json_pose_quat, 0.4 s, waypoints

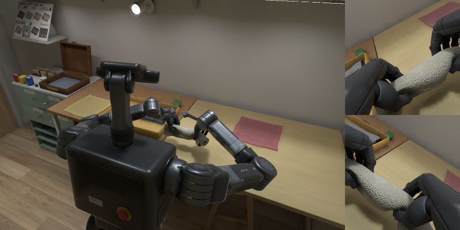R 558 -54 842, -1 27 -96, 99 16 3, 16, tips 16 29 124, 21 61 126, 4 59 126, -13 54 122, -28 54 109. L 555 58 842, 0 -27 -96, -99 11 -3, 14, tips 18 -31 125, 21 -61 125, 4 -58 126, -13 -54 122, -28 -54 109. Base. Camera -392 -356 1602, 77 35 -54, 41 -91 -1
{"right": {"position": [0.558, -0.054, 0.842], "rotation": [0.093, -0.639, -0.757, -0.100], "gripper": 0.016, "thumb": [0.016, 0.029, 0.124], "index": [0.021, 0.061, 0.126], "middle": [0.004, 0.059, 0.126], "ring": [-0.013, 0.054, 0.122], "little": [-0.028, 0.054, 0.109]}, "left": {"position": [0.555, 0.058, 0.842], "rotation": [0.093, 0.658, -0.741, 0.103], "gripper": 0.014, "thumb": [0.018, -0.031, 0.125], "index": [0.021, -0.061, 0.125], "middle": [0.004, -0.058, 0.126], "ring": [-0.013, -0.054, 0.122], "little": [-0.028, -0.054, 0.109]}, "base": [0.000, 0.000, 0.000]}

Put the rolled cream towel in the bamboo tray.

{"right": {"position": [0.565, -0.046, 0.877], "rotation": [0.086, -0.648, -0.749, -0.108], "gripper": 0.001, "thumb": [0.016, 0.039, 0.121], "index": [0.020, 0.053, 0.124], "middle": [0.005, 0.055, 0.124], "ring": [-0.013, 0.053, 0.121]}, "left": {"position": [0.565, 0.067, 0.877], "rotation": [0.086, 0.648, -0.749, 0.106], "gripper": 0.001, "thumb": [0.016, -0.042, 0.121], "index": [0.021, -0.055, 0.124], "middle": [0.004, -0.052, 0.124], "ring": [-0.012, -0.052, 0.121]}}
